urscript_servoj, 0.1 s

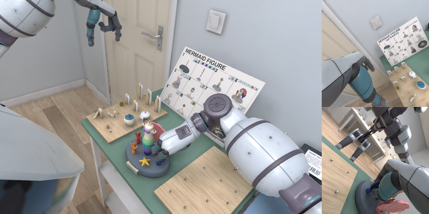R joints 117 24 -83 98 135 -81 -105, 558 128 72, -14 40 -91, -96 15 22, 0, tips 19 43 153, 25 66 155, 9 56 79. L joints 87 80 -10 107 83 -96 19, 622 549 333, 0 -2 -100, -100 1 0, 65, tips 22 3 153, 22 -111 154, 8 -54 93. Torso joints 287. Camera 239 -167 609, 57 56 -60, 74 -67 8
servoj([2.0414, 0.4122, -1.4524, 1.7049, 2.3511, -1.4191, -1.8333]) # right
rq_move(255) # right
set_thumb([0.019, 0.043, 0.153]) # right
set_index([0.025, 0.066, 0.155]) # right
set_middle([0.009, 0.056, 0.079]) # right
servoj([1.5109, 1.3924, -0.1807, 1.8642, 1.4405, -1.6736, 0.3293]) # left
rq_move(116) # left
set_thumb([0.022, 0.003, 0.153]) # left
set_index([0.022, -0.111, 0.154]) # left
set_middle([0.008, -0.054, 0.093]) # left
set_torso([0.287])

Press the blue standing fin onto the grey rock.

servoj([2.0594, 0.4137, -1.4419, 1.7078, 2.3636, -1.4254, -1.8161]) # right
set_thumb([0.019, 0.042, 0.152]) # right
set_index([0.025, 0.070, 0.155]) # right
servoj([1.3826, 1.5538, -0.1862, 1.9117, 1.5887, -1.4845, 0.3573]) # left
rq_move(145) # left
set_thumb([0.021, -0.008, 0.153]) # left
set_index([0.021, -0.100, 0.154]) # left
